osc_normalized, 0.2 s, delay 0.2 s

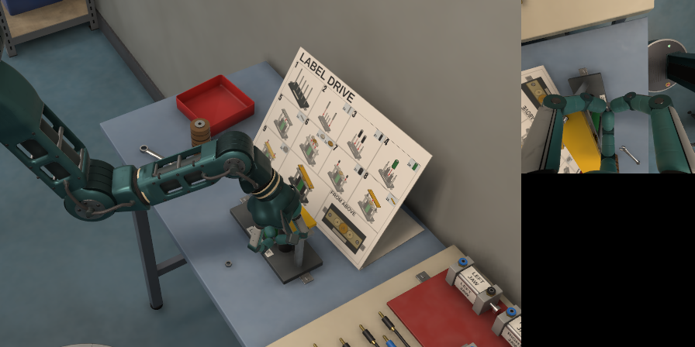R 467 -242 147, 0 0 -100, -71 70 0, 8, tips 0 -12 135, 11 6 135, -11 6 135. Base. Camera -37 -922 1263, 39 56 -74, 82 -57 1

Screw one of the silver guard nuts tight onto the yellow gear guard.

[0.143, 0.006, 0.003, 0.003, -0.001, 0.053, 1.00, 0.000, 0.000, 0.000, 0.000, 0.000, 0.000, 0.000, 0.000, 0.000, 0.000, 0.000, 0.000]
